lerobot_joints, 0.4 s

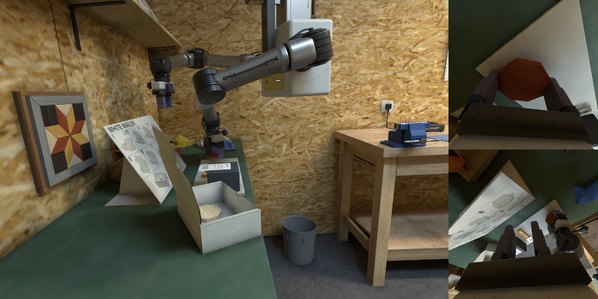R joints 104 33 -108 95 100 -78 102, 552 -150 306, 0 0 -100, -67 -74 0, 30. L joints 76 -9 -118 89 75 -65 -42, 341 -144 51, 0 0 -100, -54 84 0, 82. Torso joints 473. Base. Camera 528 1013 343, -20 -95 -22, -98 21 -6
{"right_j1.pos": 103.6, "right_j2.pos": 32.6, "right_j3.pos": -108.2, "right_j4.pos": 95.3, "right_j5.pos": 100.5, "right_j6.pos": -78.3, "right_j7.pos": 102.1, "right_grip.pos": 32, "left_j1.pos": 75.9, "left_j2.pos": -9.4, "left_j3.pos": -117.7, "left_j4.pos": 89.4, "left_j5.pos": 74.9, "left_j6.pos": -65.4, "left_j7.pos": -41.7, "left_grip.pos": 87, "t1.pos": 472.8, "forward.pos": 0.0, "left.pos": 0.0, "turn_left.pos": 0.0}

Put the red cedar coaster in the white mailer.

{"right_j1.pos": 103.6, "right_j2.pos": 32.6, "right_j3.pos": -108.2, "right_j4.pos": 95.3, "right_j5.pos": 100.5, "right_j6.pos": -78.4, "right_j7.pos": 102.1, "right_grip.pos": 32, "left_j1.pos": 78.8, "left_j2.pos": -9.2, "left_j3.pos": -116.6, "left_j4.pos": 91.9, "left_j5.pos": 77.1, "left_j6.pos": -66.3, "left_j7.pos": -40.8, "left_grip.pos": 77, "t1.pos": 472.4, "forward.pos": 0.1, "left.pos": -0.1, "turn_left.pos": 0.0}
